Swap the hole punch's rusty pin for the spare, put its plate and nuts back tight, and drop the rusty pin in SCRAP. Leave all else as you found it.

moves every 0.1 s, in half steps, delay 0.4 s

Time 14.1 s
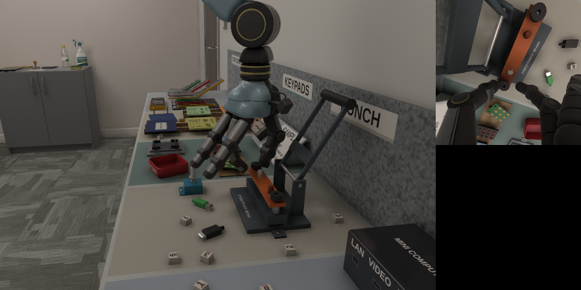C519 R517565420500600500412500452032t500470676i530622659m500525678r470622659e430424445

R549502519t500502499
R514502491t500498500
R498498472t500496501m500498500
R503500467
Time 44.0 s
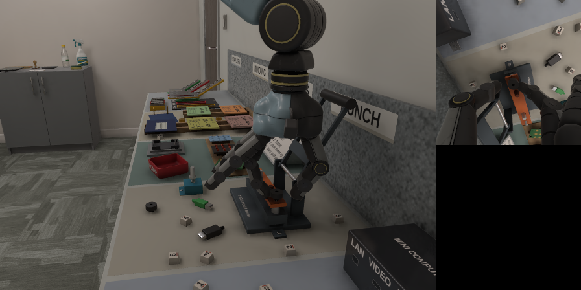C519 R527565386500600500402500520032t500473676i530624657m500529679r470624657e442435435

R433500514
R449498519m500499500
R493498516m500502500
R520502518t500501500
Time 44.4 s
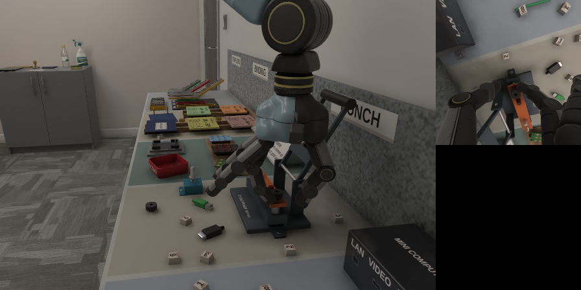C519 R528565381500600500402500520031t500472676i530624657m500527678r470624657e444436432

R519500525
R516498517t500502500
R517498503
R513498495
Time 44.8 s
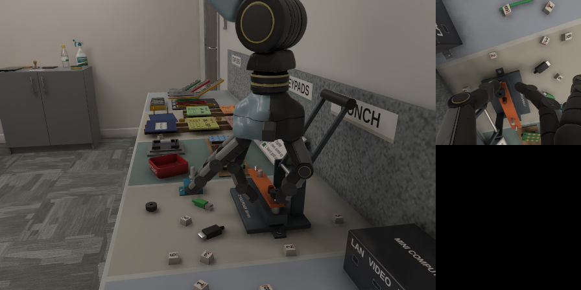C519 R520565383501600500402501520029t500471676i530624657m500524678r470624657e439431435

hold
hold
Rt500502500m500499500
Rt500505500m500496500
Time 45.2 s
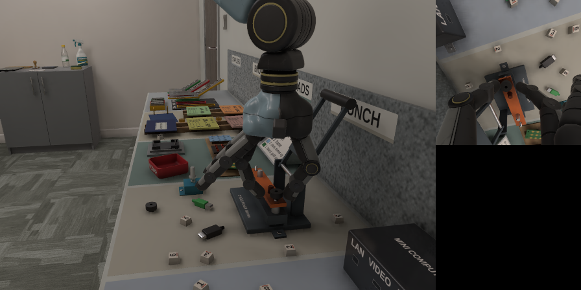C519 R524565386500600500402500520030t500472676i530624657m500525678r470624657e441433436

Rt500505500
Rt500505500m500496500
Rt500505500m500496500
Rm500495500
Rt500504498m500494498
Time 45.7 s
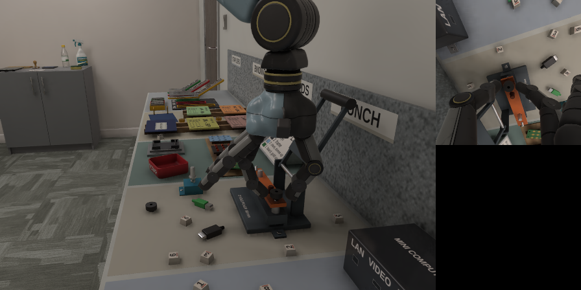C519 R525564386500600500402500520027t500474676i530624657m500524678r470624657e441433435

Rt500511495i500495504m500483493r500495504
Rt500518492i500493506m500473487r500493506
Rt500518492i500493506m500473487r500493506
Rt500518492i500492506m500471486r500492506
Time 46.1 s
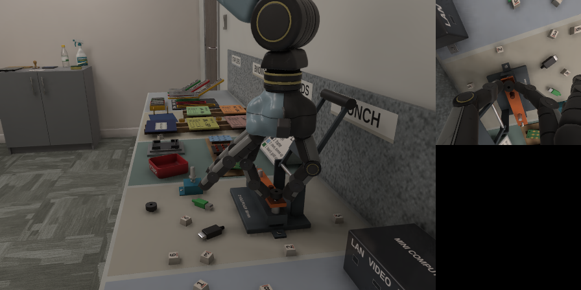C519 R525564386500600500402500520020t500478676i530624657m500521678r470624657e441433435

R500498500t500518492i500492506r500492506
R500496500i500492506r500492506
Ri500492505r500492505
R500496500i500492505r500492505
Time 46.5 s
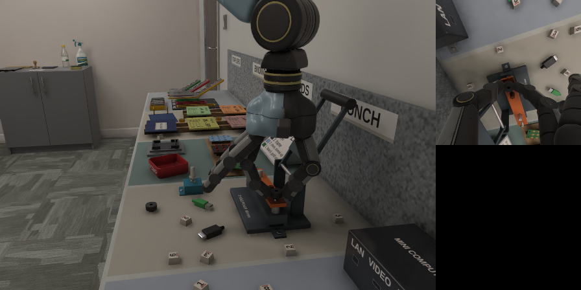C519 R525564386500600500402500520016t500480675i530619662m500519677r470619662e441433435

R500494500
R500494500i500493504r500493504
R500496500
hold
